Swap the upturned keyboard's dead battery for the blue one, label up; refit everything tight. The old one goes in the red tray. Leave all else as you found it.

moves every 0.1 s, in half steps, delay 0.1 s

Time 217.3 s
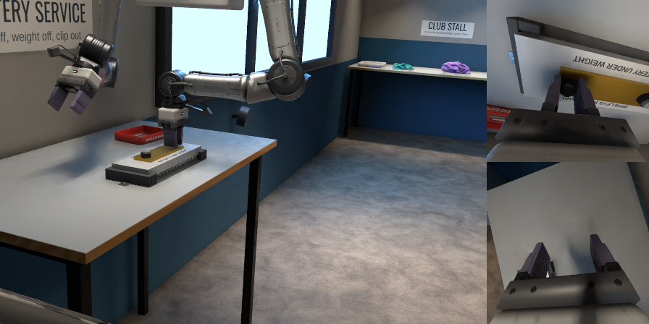C516 R388569581468576444414500550070e388556684 L453602629500600500455500411025e532547611

L500500500500610500500
L500500500500612500500
L500500500500612500500e460460434
L499500502500610500500
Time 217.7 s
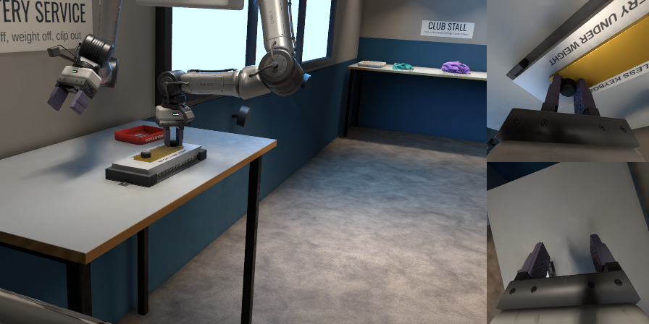C516 R388569582468576444414500550070e388556684 L453602629500600500403500475025e526540596

L499500502500612500500
L499500502500610500500
L500500500500602500500
L500500500500586500500
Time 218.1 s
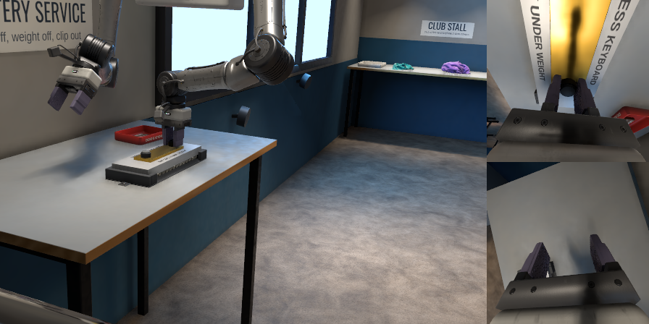C516 R388569581468576444414500550070e388556684 L453602629500600500416500555025e516531584

L500500500500574500500
L500500500500570500500
L500500500500572500500
L500500500500574500500e477482487
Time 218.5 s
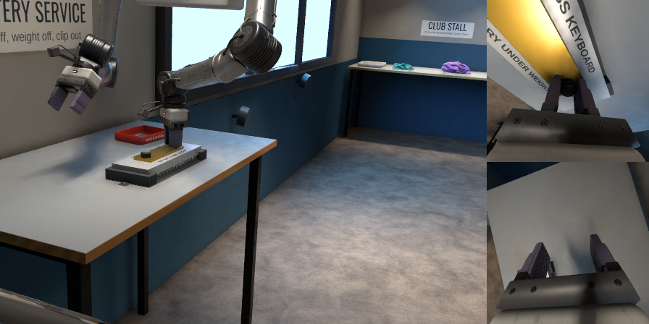C516 R388569582468576444414500550070e388556684 L453602629500600500460500592025e507524577

L500500500500558500500
L502500501500530500500
hold
hold
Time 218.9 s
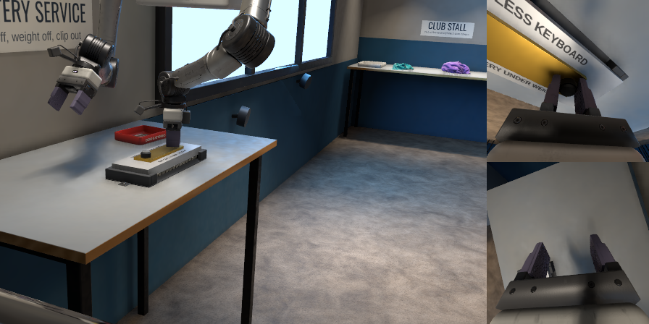C516 R388569582468577444414500550070e388556684 L453602629500600500497500600027e504521575

L499500502500502500523
hold
hold
hold
hold
